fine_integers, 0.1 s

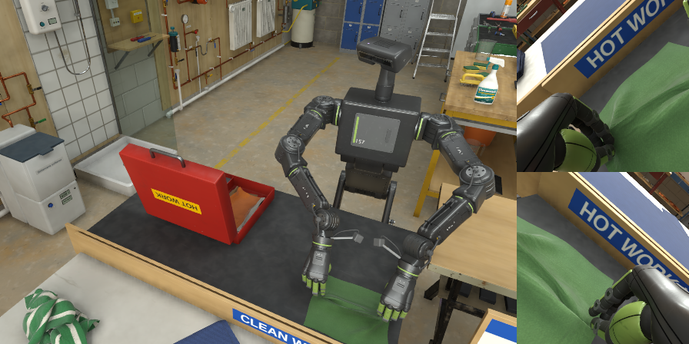R 666 -38 46, 1 5 -100, 100 3 1, 0, tips 15 39 124, 24 52 126, 6 54 125, -10 41 62, -21 39 57. L 678 156 52, 0 -3 -100, -98 22 0, 0, tips 16 -41 124, 21 -52 124, 4 -53 123, -10 -40 66, -21 -39 59. Base. Camera 1439 61 996, -77 -31 -56, -38 93 1
66628,-3841,4647,-21646,-22352,-640,0,1526,3949,12378,2446,5234,12628,583,5351,12534,-961,4051,6242,-2142,3949,5663,67803,15551,5165,19497,-24325,365,0,1590,-4102,12405,2136,-5211,12365,410,-5313,12320,-1020,-3995,6583,-2142,-3882,5931,0,0,0

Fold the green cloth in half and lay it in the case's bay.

66619,-3840,4651,-21645,-22354,-640,4135,1526,1549,12378,2546,7534,12628,583,7051,12534,-962,4051,6382,-2156,3951,5850,67659,15570,5824,19494,-24327,358,37,1598,-4239,12324,2104,-4968,12266,471,-5006,12141,-1026,-3986,6583,-2110,-3885,5931,1,4,2
